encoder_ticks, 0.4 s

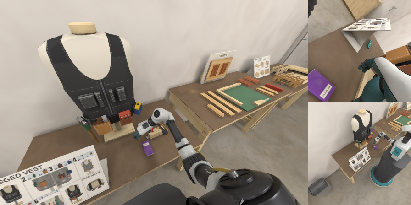R joints 20 17 81 -124 89 81, 479 -146 167, 30 3 -95, -7 100 1, 87, tips 15 -4 125, 24 98 126, 7 98 125, -10 40 66, -21 39 60. Torso joints 408. Base. Head -25 39. Camera 73 -40 802, 70 -33 -64, -42 -91 0
2273,2242,2969,633,3056,2969,87,15,-4,125,24,98,126,7,98,125,-10,40,66,-21,39,60,408,0,0,2048,1763,2491

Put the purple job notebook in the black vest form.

2289,2226,2805,595,3010,2932,87,16,-5,125,24,98,126,7,98,125,-10,40,65,-21,39,60,408,0,0,2048,1761,2491
